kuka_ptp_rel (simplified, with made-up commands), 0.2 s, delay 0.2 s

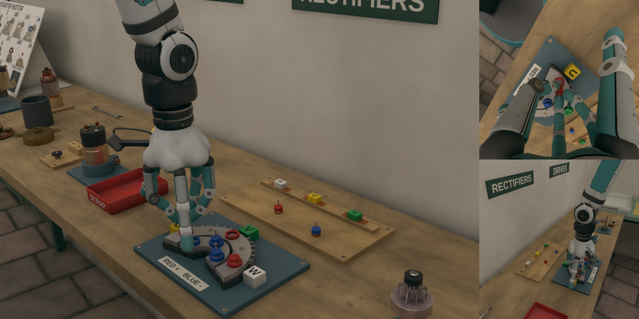R joints -6 35 127 0 18 16, 458 41 889, 0 0 -100, 99 -17 0, 11, tips 0 -13 146, 99 -32 140, 8 11 146, -8 11 146, -100 -33 140. Torso joints 778. Camera 98 -645 1309, 52 76 -40, 81 -59 -5

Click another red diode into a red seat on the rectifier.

PTP_REL {A1 -0.01, A2 1.15, A3 -0.31, A4 -0.01, A5 -0.83, A6 0.03}
GRIP(0.0)
